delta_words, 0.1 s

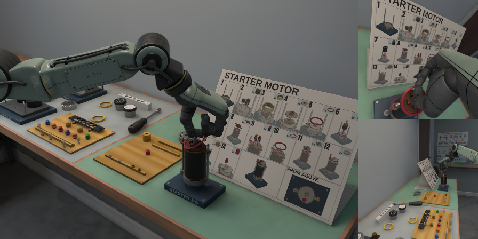R 57 428 808, -2 100 9, 98 0 17, 0, tips 22 47 130, 26 63 132, 8 54 78, -14 51 69. Base. Camera 580, 0 42 91, 100 1 0

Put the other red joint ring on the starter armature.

R right 1 down 1 tipnear 1 ccw 1 tipleft 5t501505498i501495497m500499501r500500500 B500500500
